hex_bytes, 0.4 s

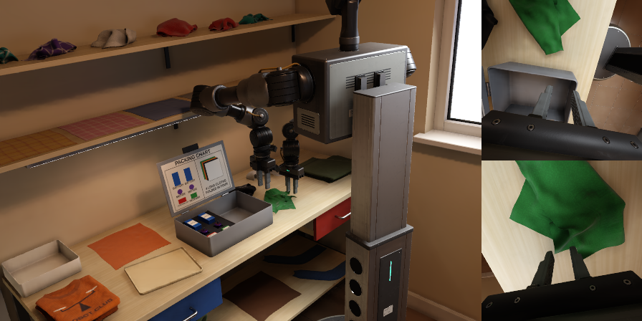R 175 924 1944, -1 100 0, -73 -1 68, 30. L 42 794 1741, 0 100 0, 63 0 -77, 34. Base. Camera 1746, -3 36 93, 100 7 0

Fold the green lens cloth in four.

80D80293A7F37FA7E5BAB800800800800800800B07800800800
